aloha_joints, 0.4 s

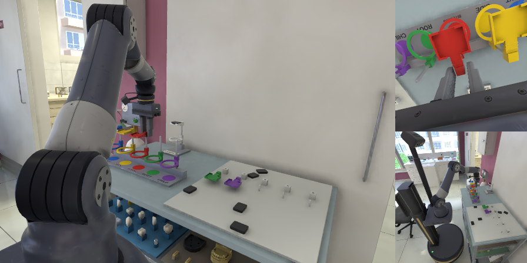R joints -33 44 60 -1 75 32, 532 301 145, 3 0 -100, -1 100 0, 23. Torso joints 492. Base. Camera -121 -366 383, 81 53 -24, 55 -83 4
[-0.572, 0.775, 1.039, -0.015, 1.302, 0.566, 0.21, 0.492, 0.000, 0.000, 0.000]

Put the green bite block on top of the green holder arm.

[-0.572, 0.770, 1.026, -0.015, 1.320, 0.566, 0.28, 0.492, 0.000, 0.000, 0.000]
